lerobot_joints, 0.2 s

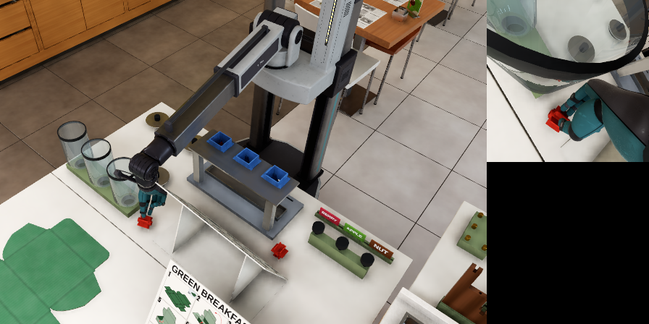R joints -7 83 309 -2 -90 165, 838 78 832, 47 18 -87, -80 -32 -50, 12, tips 15 34 122, 24 61 123, 6 61 123, -9 32 78, -18 32 70. Torso joints 654. Base. Camera 1374 851 2067, -55 -40 -73, -63 77 6
{"j1.pos": -6.7, "j2.pos": 83.2, "j3.pos": 308.9, "j4.pos": -2.1, "j5.pos": -89.8, "j6.pos": 165.3, "grip.pos": 13, "thumb_x.pos": 15.0, "thumb_y.pos": 33.8, "thumb_z.pos": 121.9, "index_x.pos": 23.7, "index_y.pos": 61.3, "index_z.pos": 122.6, "middle_x.pos": 6.4, "middle_y.pos": 61.2, "middle_z.pos": 123.0, "ring_x.pos": -8.6, "ring_y.pos": 31.6, "ring_z.pos": 78.2, "little_x.pos": -18.2, "little_y.pos": 32.3, "little_z.pos": 70.1, "t1.pos": 654.4, "forward.pos": 0.0, "left.pos": 0.0, "turn_left.pos": 0.0}

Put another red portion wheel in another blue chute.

{"j1.pos": -6.7, "j2.pos": 82.7, "j3.pos": 311.3, "j4.pos": -2.1, "j5.pos": -89.3, "j6.pos": 165.4, "grip.pos": 13, "thumb_x.pos": 15.2, "thumb_y.pos": 34.4, "thumb_z.pos": 121.9, "index_x.pos": 23.5, "index_y.pos": 62.0, "index_z.pos": 122.6, "middle_x.pos": 6.5, "middle_y.pos": 61.2, "middle_z.pos": 123.1, "ring_x.pos": -8.2, "ring_y.pos": 31.7, "ring_z.pos": 77.8, "little_x.pos": -18.0, "little_y.pos": 32.4, "little_z.pos": 70.6, "t1.pos": 654.4, "forward.pos": 0.0, "left.pos": 0.0, "turn_left.pos": 0.0}
